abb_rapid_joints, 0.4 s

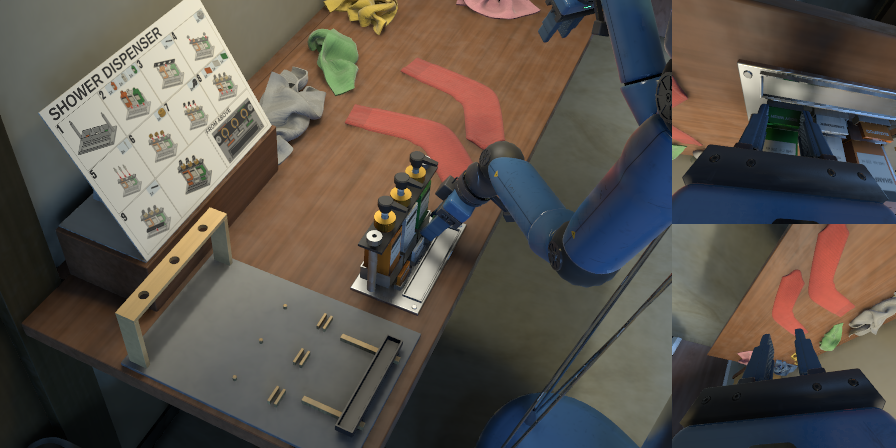R joints 39 -5 142 0 -112 0, 347 -436 1121, 33 -27 -90, 64 77 0, 32. L joints -53 13 66 -25 -64 61, 437 -119 838, 47 1 -88, 0 100 1, 43. Torso joints 815. Base. Camera 137 928 1910, 31 -63 -71, -89 -45 1
T_ROB_R: MoveAbsJ [39.4,-4.7,141.9,-0.2,-111.8,0.0], vmax, fine, tool0;
T_ROB_R: g_MoveTo 31.6;
T_ROB_L: MoveAbsJ [-53.0,12.8,65.9,-24.8,-63.6,61.1], vmax, fine, tool0;
T_ROB_L: g_MoveTo 42.7;
Set_torso [815.1];
Set_base [0.0,0.0,0.0];

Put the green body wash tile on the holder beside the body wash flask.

T_ROB_L: MoveAbsJ [-53.0,12.6,66.2,-24.8,-63.5,61.2], vmax, fine, tool0;
T_ROB_L: g_MoveTo 54.7;
Set_base [0.2,-0.1,0.0];
